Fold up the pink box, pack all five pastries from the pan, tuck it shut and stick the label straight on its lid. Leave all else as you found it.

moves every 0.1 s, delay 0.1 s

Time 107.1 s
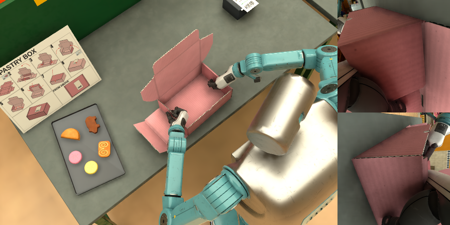C566 R525873453459578548425502434005t514537623i520556623m505556624e631824446 L475869415441550564426500433000t516462624i517451625m506455563e480849298

hold
R499501499t503524490i500492497m500493497
R499503499t502517494i500497499m500496499
R499505499t501512496i500499500m499497499
R499508499t501509497i500502500m499498499
R500510500t501507498i500503501m500499499
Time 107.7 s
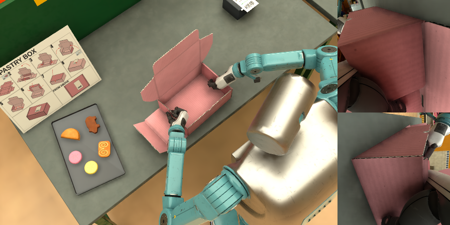C566 R524873453459577548425501434007t514535623i521557623m504556625e631824446 L475869415441550564426500433000t516462624i517451625m506455563e480849298

R500511500t501506498i500504501
R500512500t502505499i500502501m500499500
Rt502505499i500502500m500499500
Rt502505499i500501500m500500501
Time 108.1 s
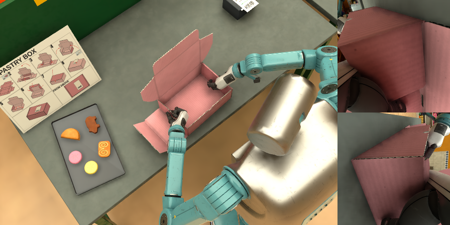C566 R524873453458578547425500434011t514533624i521560624m504557624e631824446 L475869415441550564426500432000t516462624i517451625m506455563e480849298

Rt502505499
Rt502505499i500501501
Rm500500499
Rt502505499
